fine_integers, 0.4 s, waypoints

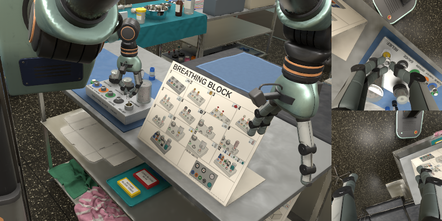R 410 -385 363, 0 0 -100, 0 100 0, 126, tips 0 -75 146, 12 74 147, -12 74 147. L 328 341 122, 0 0 -100, -81 59 0, 3, tips 0 13 146, 12 -10 148, -12 -4 145. Base. Camera 20 -787 736, 32 80 -51, 94 -34 6
41014,-38524,36259,1,-31395,-2,12610,0,-7494,14556,1152,7372,14670,-1152,7372,14670,32815,34085,12212,-14261,27973,-32,281,0,1271,14570,1152,-1028,14767,-1151,-411,14488,0,0,0

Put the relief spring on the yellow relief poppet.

41010,-38516,36267,2,-31402,6,12610,0,-7487,14560,1151,7360,14675,-1152,7360,14675,32951,33921,11706,-14186,27819,-1127,0,0,671,14353,1151,23,14365,-1152,-375,14499,16,-10,-1
